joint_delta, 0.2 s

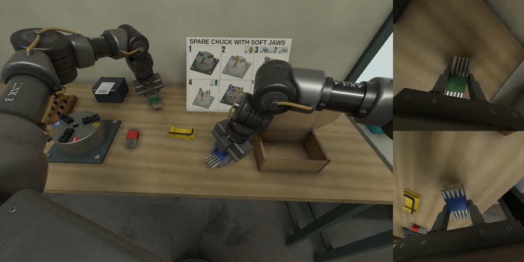R joints 96 1 -95 97 -67 6 40, 452 86 62, -5 29 -96, -53 -82 -22, 41. L joints 98 42 -108 66 -69 2 160, 664 454 36, 24 5 -97, 69 -72 13, 41. Torso joints 672. Base. Head 22 47. Camera 127 32 528, 63 25 -73, 37 -93 0

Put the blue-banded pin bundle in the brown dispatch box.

R513580528635508380627460 L536556508660526492460490 B500500500
